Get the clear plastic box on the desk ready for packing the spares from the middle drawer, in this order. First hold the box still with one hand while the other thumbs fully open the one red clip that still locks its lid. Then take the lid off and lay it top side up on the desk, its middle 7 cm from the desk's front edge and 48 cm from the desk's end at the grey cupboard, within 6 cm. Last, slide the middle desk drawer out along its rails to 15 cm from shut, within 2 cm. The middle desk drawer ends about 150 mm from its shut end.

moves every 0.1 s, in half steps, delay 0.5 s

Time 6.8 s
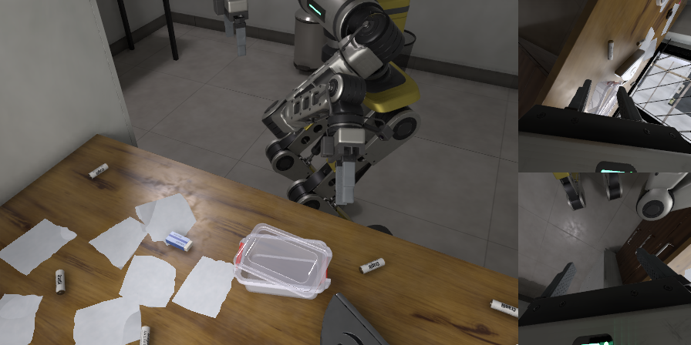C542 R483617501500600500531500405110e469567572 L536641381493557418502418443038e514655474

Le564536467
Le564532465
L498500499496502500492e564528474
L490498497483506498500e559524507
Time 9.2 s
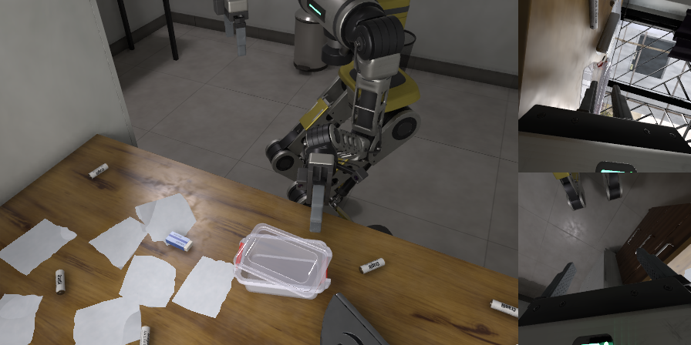C542 R483617501500600500531500405110e469567572 L525648371485517403497402483026e569678473

L499500488
L500500496
hold
L500500500500500500474
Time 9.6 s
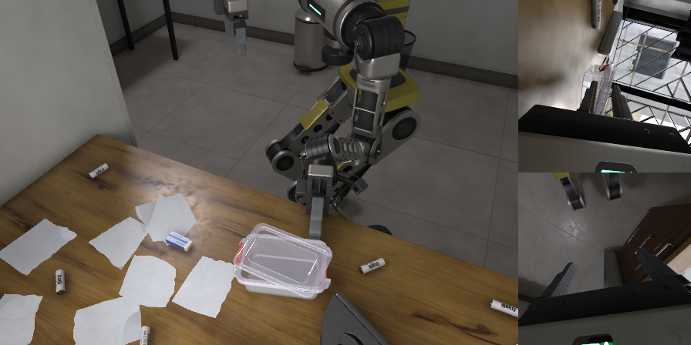C542 R483617501500600500531500405110e469567572 L524650366485517403497402483026e568678470

hold
hold
hold
hold
hold
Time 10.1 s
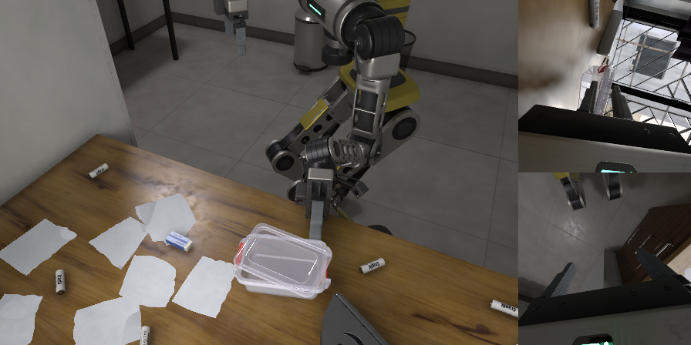C542 R483617501500600500531500405110e469567572 L524649365485517403497402483026e567678469

hold
R497504492497506496495 L496490507493500501500
R495508479496514491487 L491480513483500503500
R492514471493522487500 L486476520478502504500
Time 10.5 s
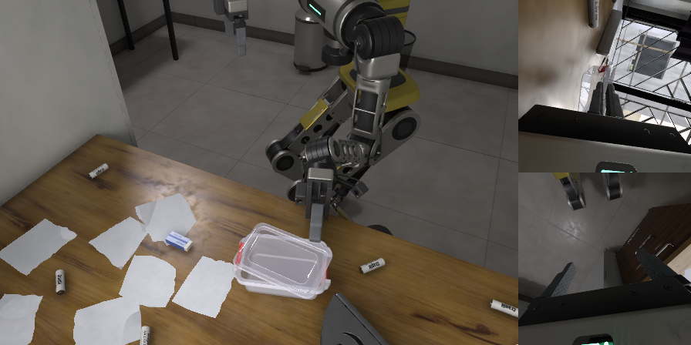C542 R483617501500600500531500405110e469567572 L524649365485517403497401483007e567678469

R491516464492528485492 L482474527478504504500
R490516462491528482500 L476480535485516504500
R489518459491528482491 L471490539495528502500
R489516459490530484500 L465494547500534500500
R489516459490530484491 L460496554500534500500e572492487
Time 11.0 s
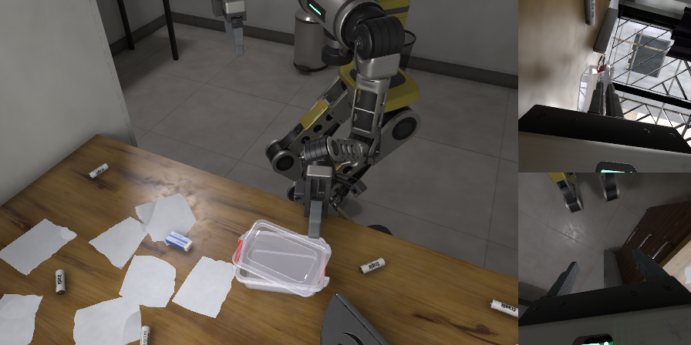C542 R482618498504600498524497403097e468569570 L523647367485509402498400491006e566678473

R489518459491530482500 L455496554500534500500e572488478
R488518456491530482492 L455498549500536500500e575480462
R487516458490530484500 L459498542499536502500e580472444
R487516458490530484491 L464500536499536502500e577464436
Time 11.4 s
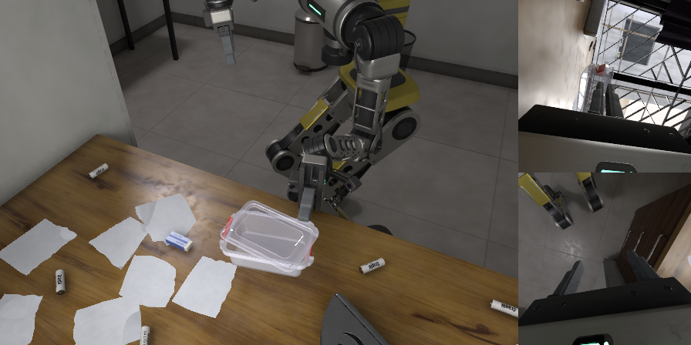C542 R480622489516598489502489401080e466574567 L517643375470500404500400500006e576678476

R487516458488530483500 L466502532500536500500e570458432
R487516458489530481491 L466502532500536500500e559454431
R486514457491530482500 L464502531500534500500e552448428
R486514457490530484492 L464502531500534500500e542444425
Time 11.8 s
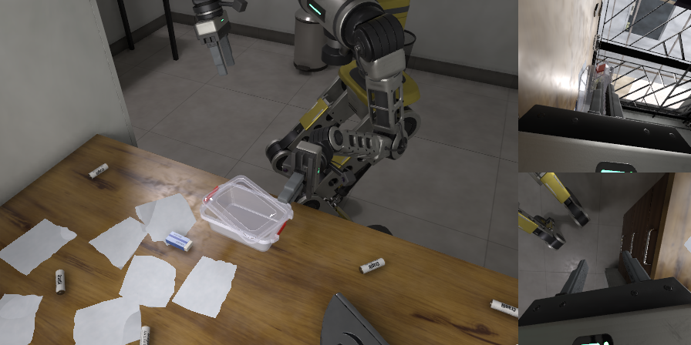C542 R477626479526594477474483405063e465579564 L506643387444500417500400500006e592673468

R485516459490530484500 L463502533500536500500e531444428
R485516459491530482491 L465502534500536500500e521446435
R486514457490530484500 L470502530500534500500e513448444
R485516459490530484492 L475502528500530500500e509454451
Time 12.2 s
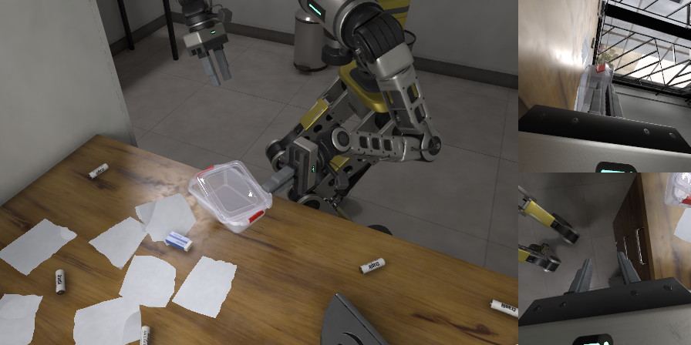C542 R474629469532588464451482415045e464585561 L499643394424500435500400500006e606663453

R485516459490530484500 L480504521502522496500
R484514456491530482491 L484508514502514492500
R485514459491530482500 L487512512504506488500
R484516461490530484496 L490520511505502485500
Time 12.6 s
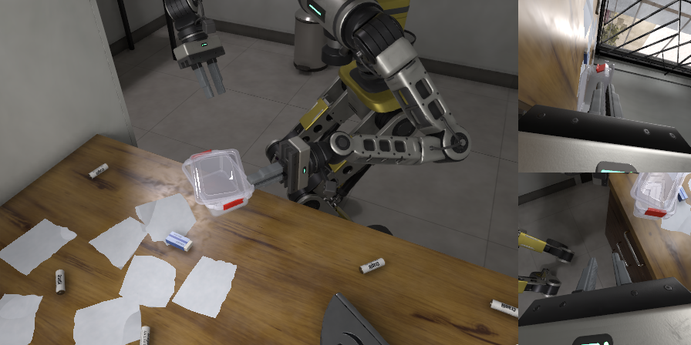C542 R471633460532580450430485430028e463590559 L491644401409500458500400500006e611652439

R484514461490528484500 L493520510506500483500
R485512463491526487495 L496518507505500485500
R488510474492520489500 L498514504504500488500
R492506480495514493500
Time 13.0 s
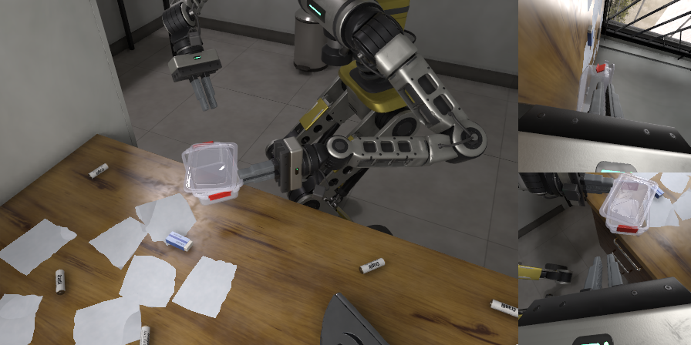C542 R468636452531574440416491446011e464595556 L487645404405504469496400499006e611643430

R495504488497508496500
hold
hold
hold
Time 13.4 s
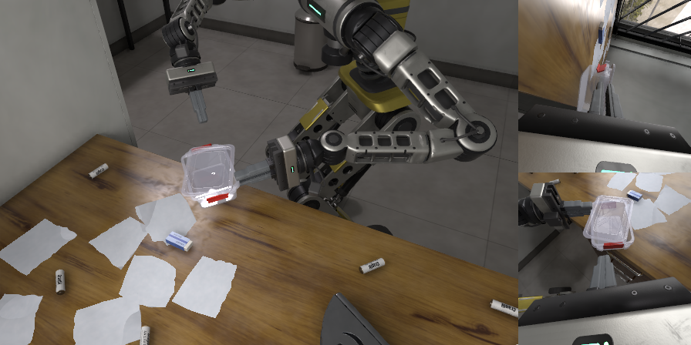C542 R465639444525566429407498464000e464599553 L486648406406515469486401495006e610634422

R502502492500504500500
R504504479500506500500
R509510469
R510514462
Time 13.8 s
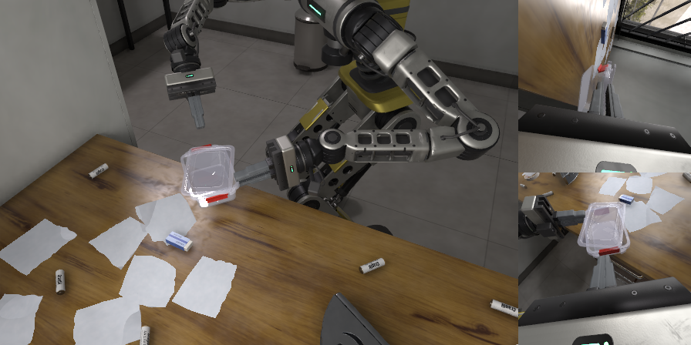C542 R465639442523564427405500469000e464599553 L486649407406516470485401495006e609633422

R510514462
R509512464
R507510472500502500500
R505510480
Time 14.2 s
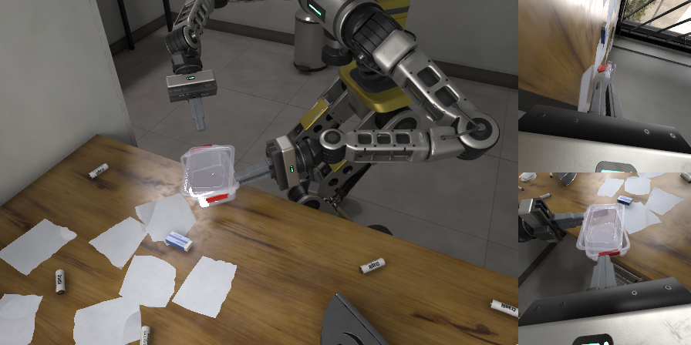C542 R466640438522564426404500472000e466599549 L486649407406516470485401495006e609633422

R503510490
R502512496
R499512502
R497512505
